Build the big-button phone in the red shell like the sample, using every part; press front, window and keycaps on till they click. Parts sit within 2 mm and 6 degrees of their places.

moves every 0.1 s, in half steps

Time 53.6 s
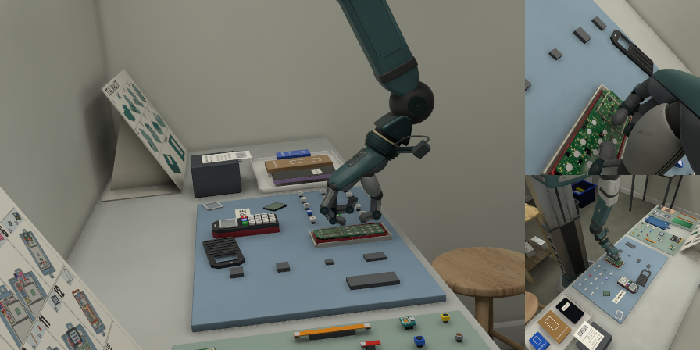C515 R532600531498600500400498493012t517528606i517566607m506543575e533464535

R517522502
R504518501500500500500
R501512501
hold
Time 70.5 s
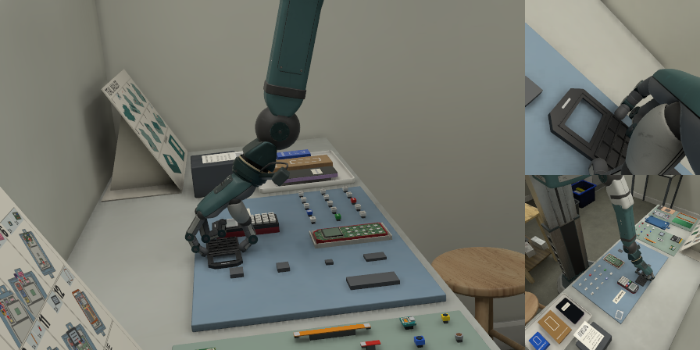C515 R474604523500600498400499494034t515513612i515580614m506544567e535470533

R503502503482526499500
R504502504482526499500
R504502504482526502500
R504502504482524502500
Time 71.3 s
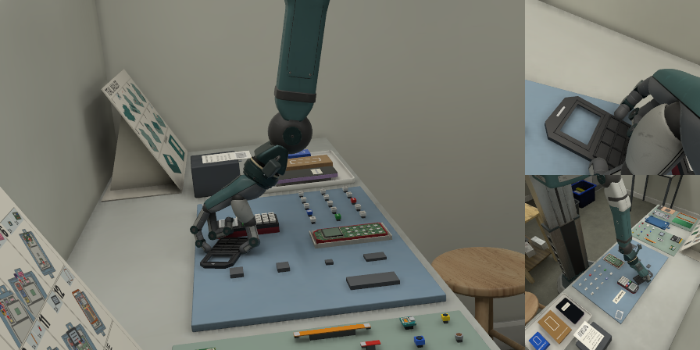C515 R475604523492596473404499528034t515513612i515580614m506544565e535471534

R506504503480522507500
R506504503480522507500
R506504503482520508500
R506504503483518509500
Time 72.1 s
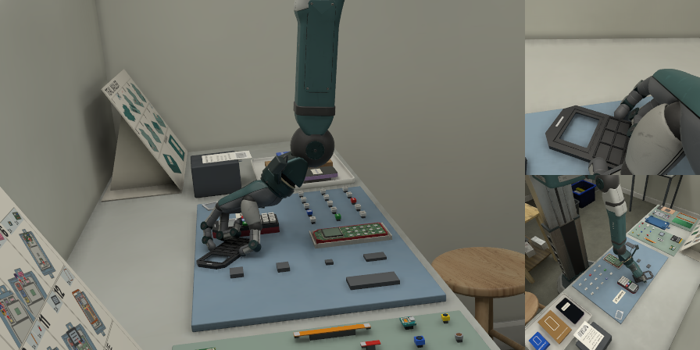C515 R475604523468582453416499555034t515513612i515580614m506544565e536477535

R504504504485512508500
R503504503490508505500
R503504503494504503500
hold
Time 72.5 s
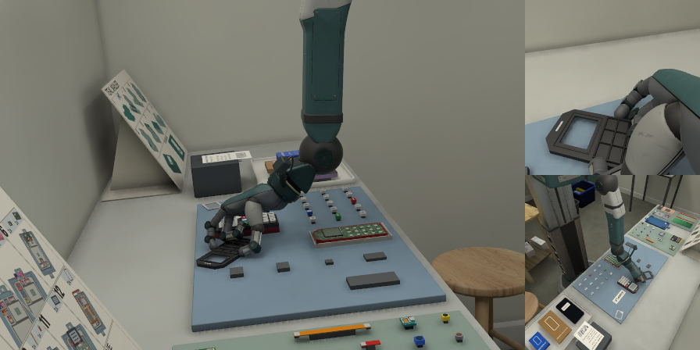C515 R476604523461577449420500560033t515513612i515580614m506544565e537479535

hold
Rt500502500i500498500
Rt499500500i500499500
R501498501t500499502i500501502
R501488501
R501478501
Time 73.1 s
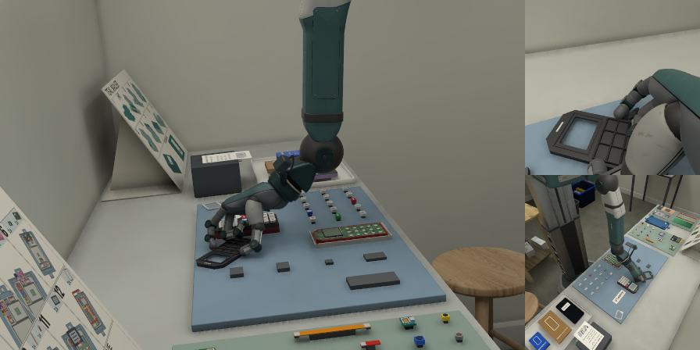C515 R476603523461577449420500560035t515512614i516581615m506544565e537478535

R500474500t500499501m500500502
R499480501t500499500i500501499m500500505
Rt500499500m500500506
R500498500i500502500m500500506
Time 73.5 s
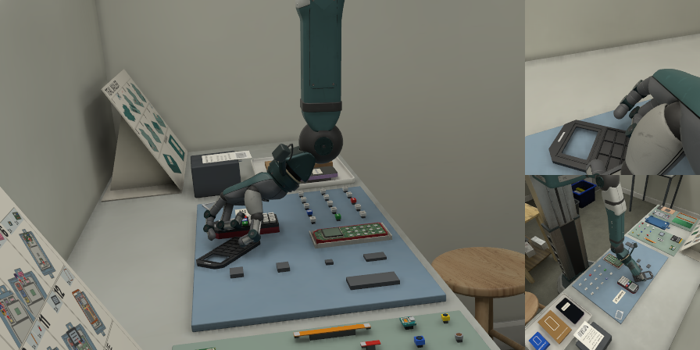C515 R476599523461577449420500560036t515511614i516582615m506543568e536474536

Rt500499500m500500505
hold
R499500499501498501500t501510492i501489492
R497500497507494501500t501512492
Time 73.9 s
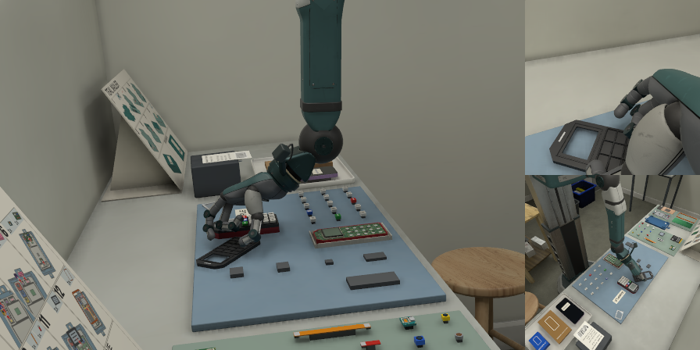C515 R476599523461577449420499560034t516513613i516581614m506543574e536474535

R497500494516488501500i501490494
R495498493523480502500t501506497i501493498
R492498490530474503500t501507499i501495500
R492498488534470501500t501506500i501495500
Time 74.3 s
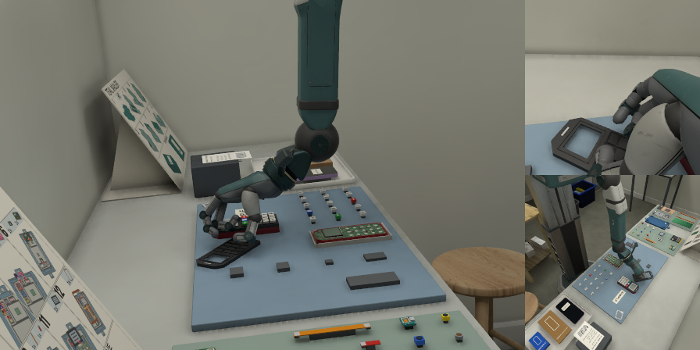C515 R475599522467584458413489547017t517524606i517568607m506543574e535473534

R491496486537468501500t500498500
R491496486538466502500t500499500i500498500
R491498486537466504500t500501500
R492498485537468504500
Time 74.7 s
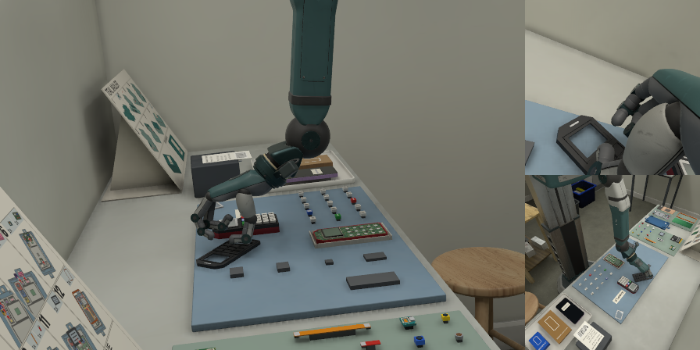C515 R473599520474593474405479523014t517525606i518566608m506543574e535471532

R492498485536468503500t500500499i500498500
R494500486537466504500t500502499i500496499m500500497
R494500486537466504500t500501500i500501500m500500501
R494500486537466504500i500501500m500500501
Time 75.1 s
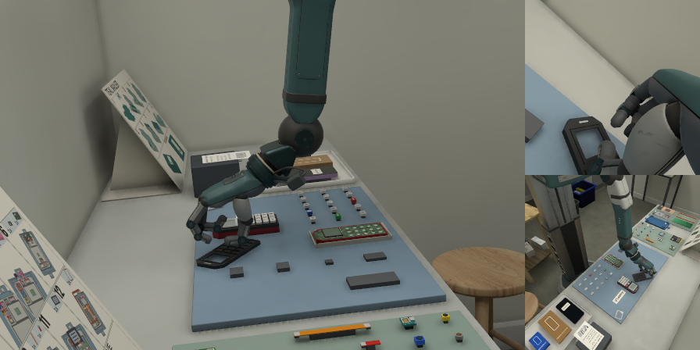C515 R472599518475597497404475488010t517528606i518563607m506543572e535470530

R494500486536466505500
R494500486536466505500
R494500486536466505500
R495500487536466505500
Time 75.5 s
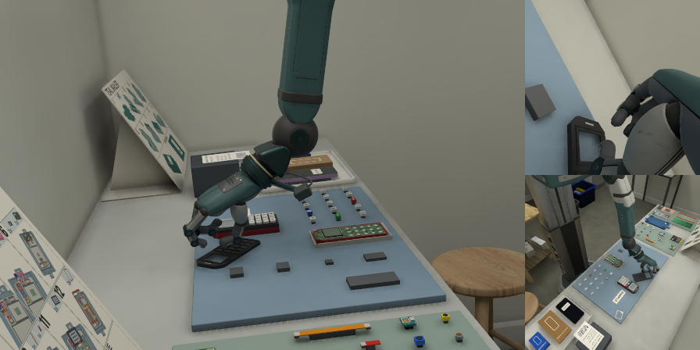C515 R470599516471594515411478460010t517529606i518565608m506543574e535470527

R497502486536466505500
R497502486534466507500
R497502489533468506500
R495502490530472506500
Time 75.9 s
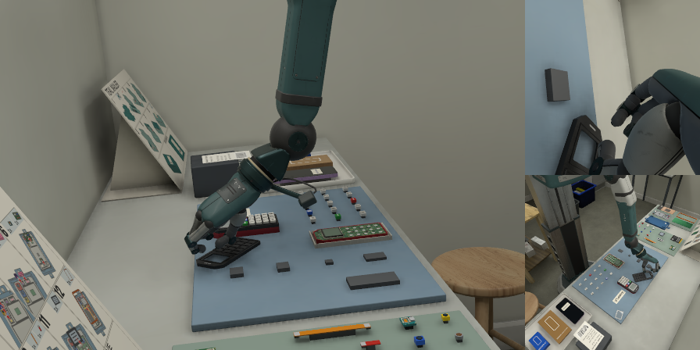C515 R468599513460586532427491432010t517529606i518565608m506543574e536471524

R497502492524476506500
R500502494517484502500
R500500497510492501500
hold
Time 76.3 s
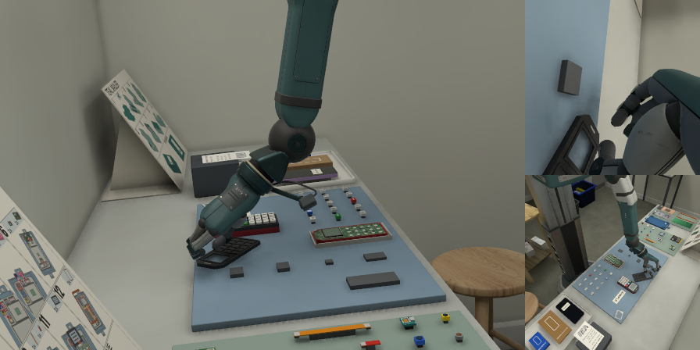C515 R468599512453580538437500423010t517529606i518565608m506543574e537472523

hold
R497506497500500500500
R494512495
R496518496
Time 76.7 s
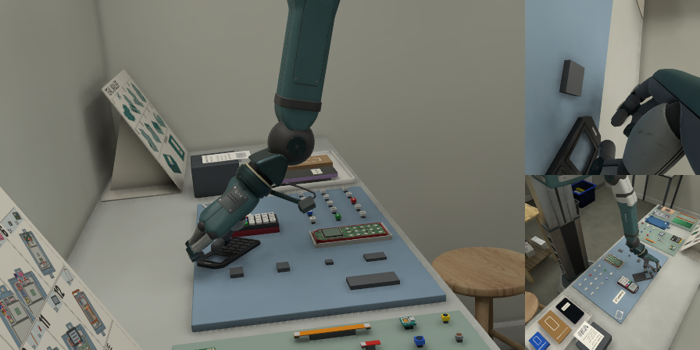C515 R467600512453579538437500422010t517529606i518565608m506543574e537473523

R499522499
R501522499
R500518500
hold
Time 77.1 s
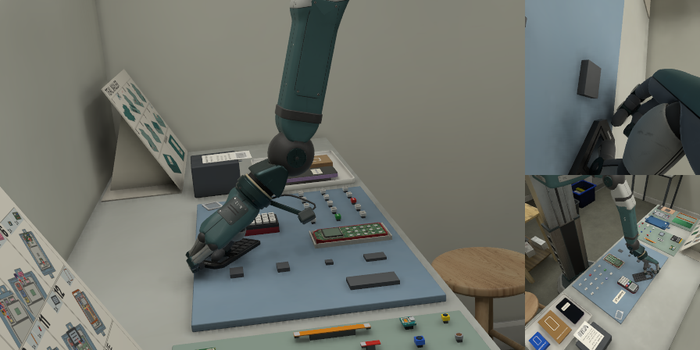C515 R467604512453579538437500422010t517529606i518565608m506543574e539479523

hold
hold
Rt501505500i501495500
hold
Ri500495500
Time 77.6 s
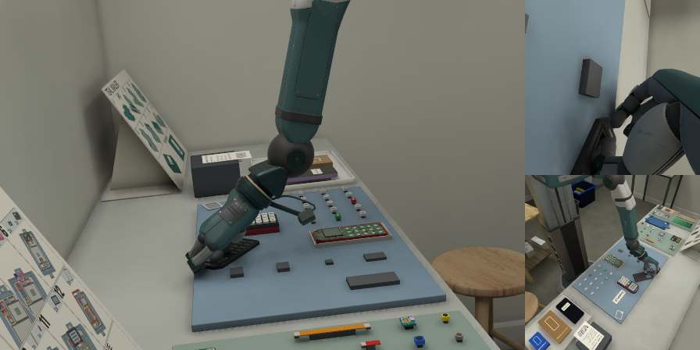C515 R467605512453579538437500422005t517532606i518561608m506543574e539479523

R501502499t500497500i500495500
Ri500495500
Rt500500499i500498499
R501502501t501507498i501495497m500500497
Rt502511496i502492495
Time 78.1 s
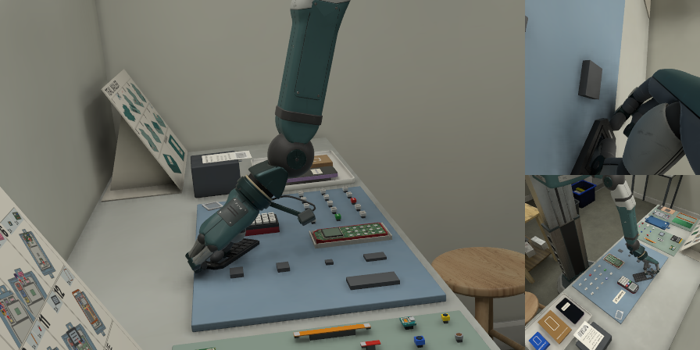C515 R467605511453579538437500422005t517531606i518559608m506543574e539479523

Rt501510496i502491495m500500497
R497502503497502497500t501510496i502489495m500500497
R496502504494506495500i502489494m500500497
R490504508492512490500m500500497
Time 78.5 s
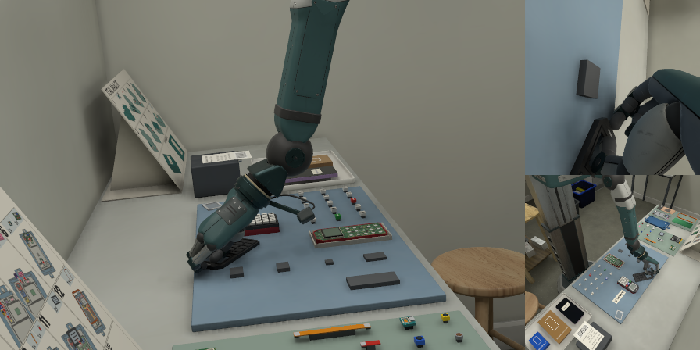C515 R467605512454580538436500423004t517532606i519559608m507543570e539478523

R485504511490514488500t501510495m500500497
R486504512490516488500
R488506510488516489500m500500497
R489506509488516489500
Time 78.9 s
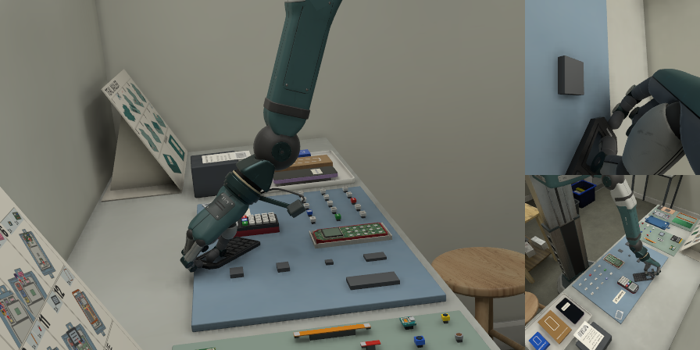C515 R465605513466587535428499431004t518533606i520559607m507543566e538478525

R492506509487518488500i500490495m500500497
R492506509487518488500
R491506510488518489500
R493506510487520491500t502510495m500501499
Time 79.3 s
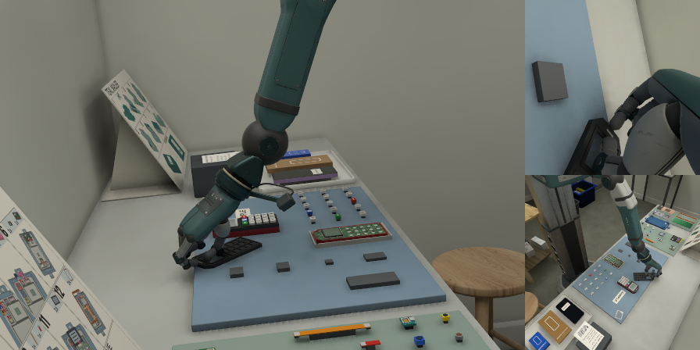C515 R464605514478593530419500441004t517533606i518559607m507543564e538478526

R493506510487520491500
R496506510487520491500
R495506512485522492500
R495506512485522492500
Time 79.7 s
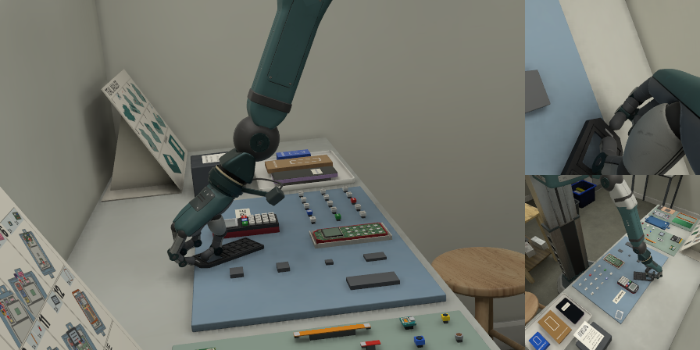C515 R463605516488597522411499454004t517533607i518559607m507544563e538478528

R496506513485522492500
R496506513487522494500
R496508513486522495500
R498508511486522495500
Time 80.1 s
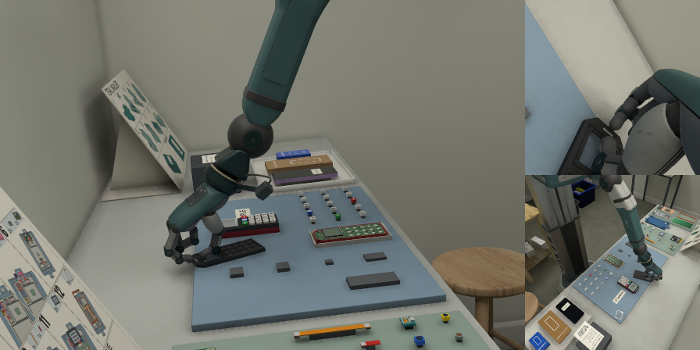C515 R462605517495599513405499469004t518532607i518559606m507544563e538478529

R498508511486522495500
R495506512487522496500t501508496i501495499m500501500
R498504511487522496500t500506498i500497501
R499504513486522498500
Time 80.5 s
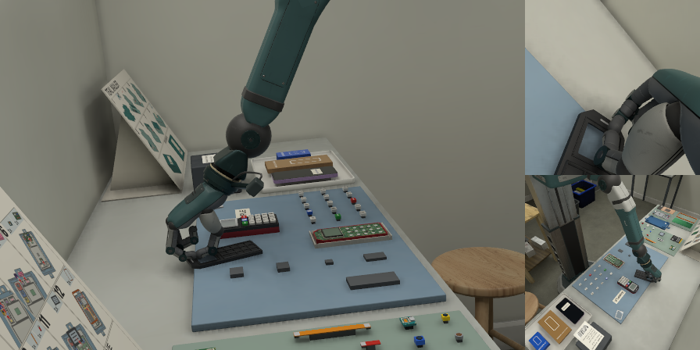C515 R462606519499600505402499482000t519538604i520551602m507545563e538479531

R498504514487520499500t500507497i500496500
R498504511490516499500t501508497i501495500
R499506507493510499500t501508496
R500506506496506499500i501495499
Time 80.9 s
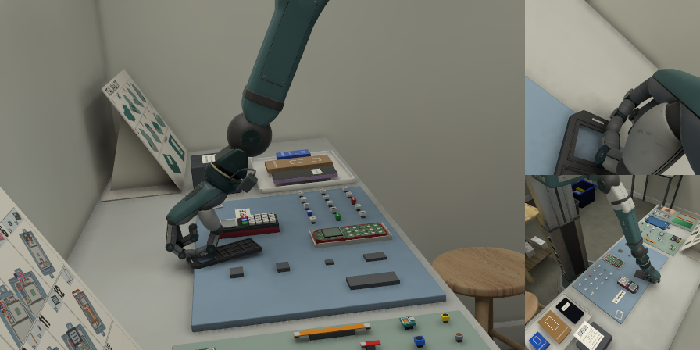C515 R462605520499600496400499495000t518539605i520550604m507545563e537479532

Rt501509495i500494498
R501506501
hold
R501506501t501509496
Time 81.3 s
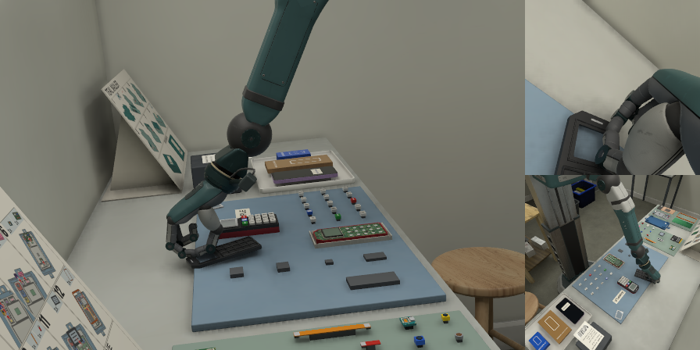C515 R462605521499600495400499497000t518539604i520550605m507545563e537479532

R501496501
R501486501
R499478501t501509496i501493497
R500474500
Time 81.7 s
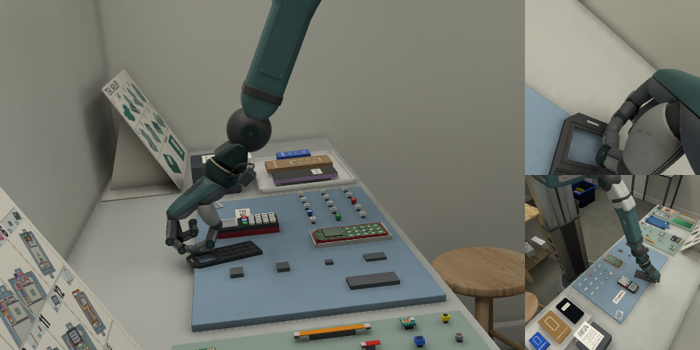C515 R462603521500600495400499497000t518540605i520550606m507545563e536475532

R500484500t501509495i501492496
Rt501508495i500493496m500500499
Rt501504498i500497499m500501497
R500498500t500500499i499500500
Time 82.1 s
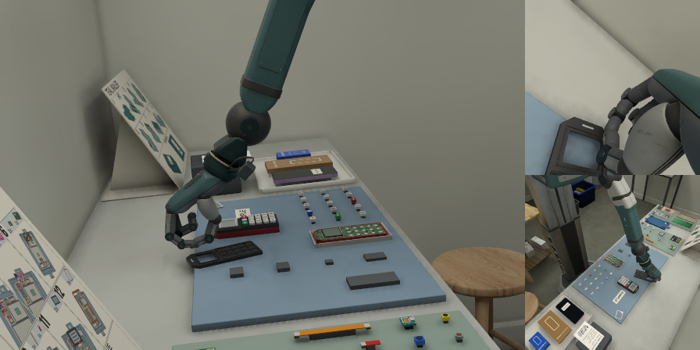C515 R462601521500600495400499497000t518540605i521550606m507546562e535473532

R500486500t500497500i499503501m500499501
R500474500t500492501i499510501m500499505
R500472497503496500500t500489501i499515501m500498512
R500474494504492501500t500490502i498513501m500499508
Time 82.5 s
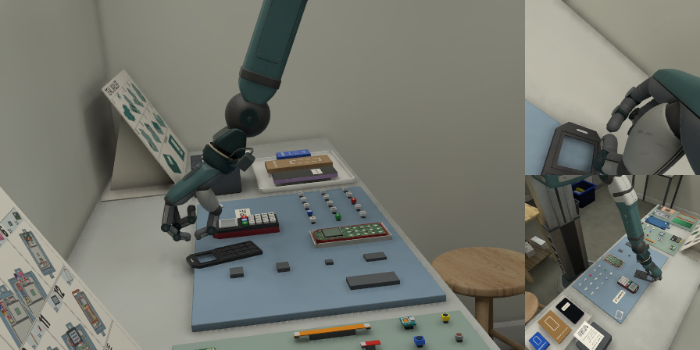C515 R462596521500600496400499496003t517533606i520558607m507544566e534468532

R500484492509486502500t500494500m500500506
R499494489514478502500t500498499m500500504
R499500486517474502500t500500499
R498500485519472503500
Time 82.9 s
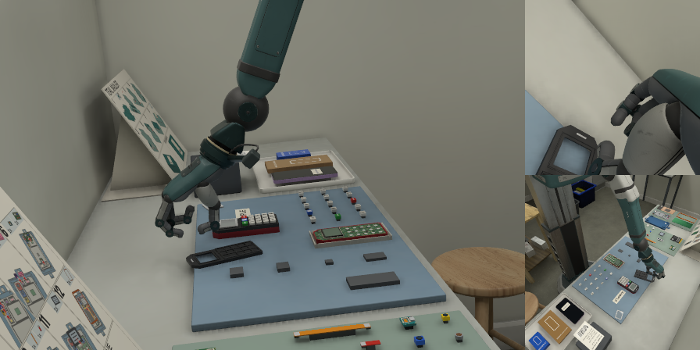C515 R461594519498600505402499481012t517528606i518566608m507544573e534466530

R499502486517474502500t500501500i499499499
R501504490514480502500
R501516493509486502500i500499500
R500530494506492503500
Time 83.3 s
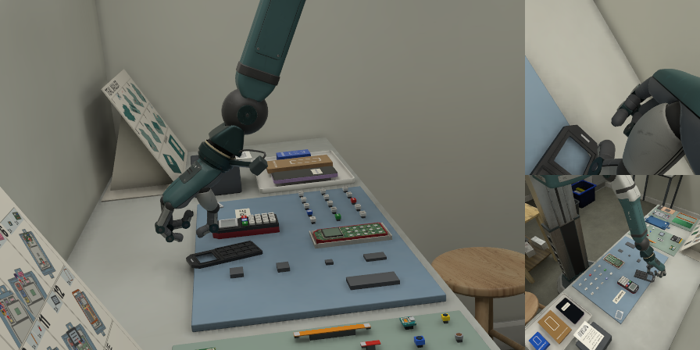C515 R461595517495599515406500467011t517528606i517565607m507544574e535468529

R500536497503496500500
R501534499
R501520499
hold
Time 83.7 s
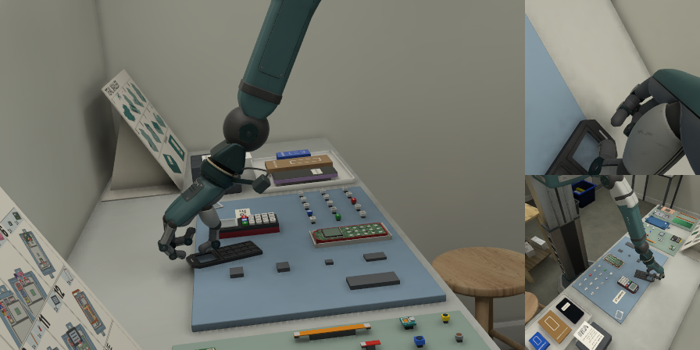C515 R461602516494598516407501464011t518529606i518565608m507544574e537476528

R500500500
hold
hold
R500506500
R500512500
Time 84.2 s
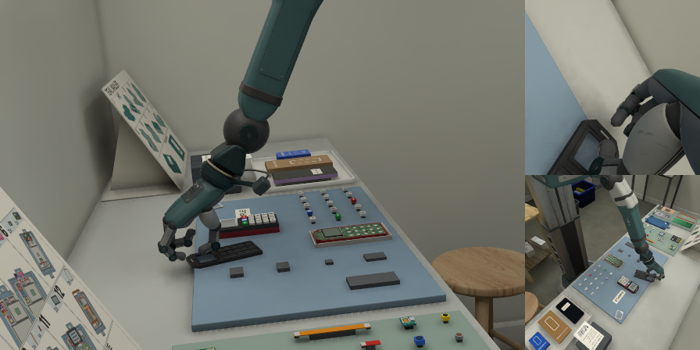C515 R461603516494598516407500464011t518529606i518565608m507544574e537476529

R499514501
R499514501
hold
R500504500
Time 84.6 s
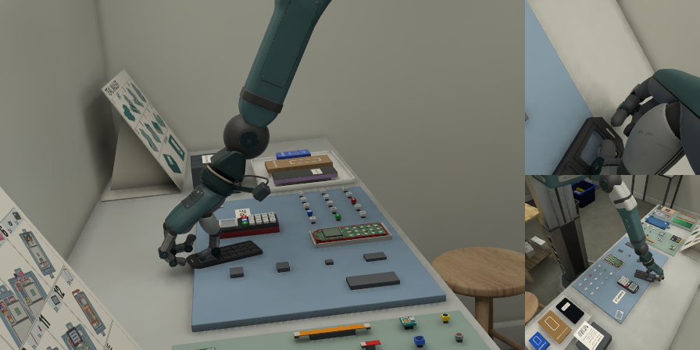C515 R461605516494598516407501464010t517529606i518565608m507544574e538480529

hold
hold
Rt500504500i500495500
hold
Rt500504500i500495500
